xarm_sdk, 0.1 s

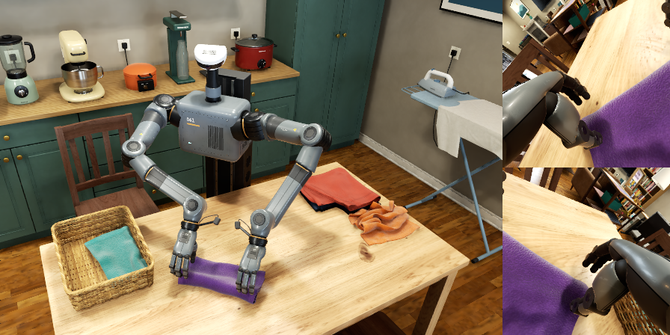R 595 155 823, 5 0 -100, 100 7 5, 62, tips 17 7 124, 27 86 125, 6 86 125, -16 86 121. L 576 371 822, 5 0 -100, -100 -7 -5, 63, tips 16 -7 123, 27 -86 124, 6 -86 124, -16 -86 121. Base. Camera 1531 722 1915, -80 -29 -53, -36 93 3
right.set_servo_cartesian([594.8, 155.1, 823.3, 177.2, 0.2, 94.2])
right.set_gripper_position(553)
right.move_thumb(16.7, 7.1, 123.5)
right.move_index(27.1, 85.9, 124.6)
right.move_middle(5.6, 86.2, 124.9)
right.move_ring(-16.1, 85.9, 121.1)
left.set_servo_cartesian([575.6, 371.0, 822.3, -177.0, 0.1, -86.1])
left.set_gripper_position(554)
left.move_thumb(16.5, -7.2, 123.4)
left.move_index(27.1, -86.0, 124.5)
left.move_middle(5.6, -86.4, 124.2)
left.move_ring(-16.1, -86.4, 121.3)
base.move(0.0, 0.0, 0.0)

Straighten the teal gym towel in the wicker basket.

right.set_servo_cartesian([590.5, 155.5, 850.3, 177.7, 0.4, 94.3])
right.move_thumb(16.6, 7.3, 123.5)
right.move_index(27.2, 85.8, 124.5)
right.move_middle(5.6, 86.1, 124.9)
right.move_ring(-16.6, 86.1, 121.1)
left.set_servo_cartesian([571.5, 369.8, 848.6, -178.0, 0.2, -86.2])
left.set_gripper_position(552)
left.move_thumb(17.2, -7.2, 122.9)
left.move_index(27.2, -85.8, 124.5)
left.move_middle(5.6, -86.2, 124.2)
left.move_ring(-16.5, -86.6, 121.3)
